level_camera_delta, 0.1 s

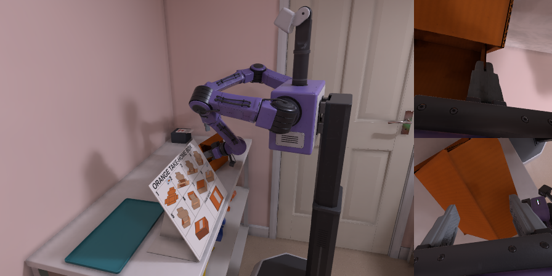R 15 451 1370, 8 99 -9, 69 -12 -72, 79. L -41 553 1261, -79 41 46, -49 2 -87, 2. Base. Camera 671, -1 34 94, 100 4 0

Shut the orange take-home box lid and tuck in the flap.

R488508487497480496500 L500503499499500497498 B500500500
